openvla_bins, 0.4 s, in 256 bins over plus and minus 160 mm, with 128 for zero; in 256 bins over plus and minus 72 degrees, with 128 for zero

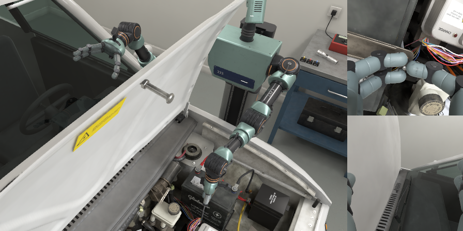R -263 -171 1014, -39 67 -63, -88 -47 5, 126, tips 0 -75 146, 12 74 147, -12 74 147. L 140 364 1299, -9 76 64, -25 61 -75, 0, tips 0 10 130, 12 -6 129, -12 -6 130. Camera 2059, 5 -73 -69

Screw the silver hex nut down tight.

128 128 128 128 128 128 255 128 128 128 128 128 128 128 128 128 130 126 127 135 65 75 21 128 131 129 128 126 129 128 126 128
